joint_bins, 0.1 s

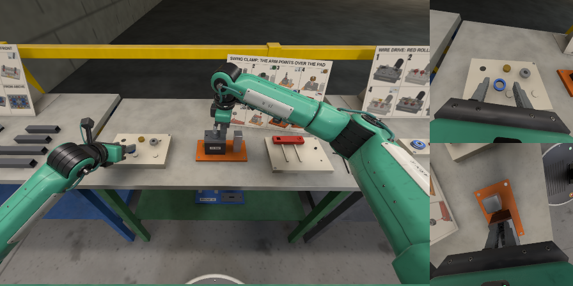R joints 77 18 -73 87 -103 102 165, 620 -31 924, 0 0 -100, -99 17 0, 13. L joints 9 51 -12 128 -148 65 31, 578 327 897, 79 -13 -60, -16 -99 0, 54. Torso joints 582. Base. Head 0 46. Camera 135 2 1374, 69 0 -72, 0 -100 0

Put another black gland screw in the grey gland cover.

129 129 130 129 130 129 128 51 128 128 128 128 128 128 128 124 128 128 128 128 128 128
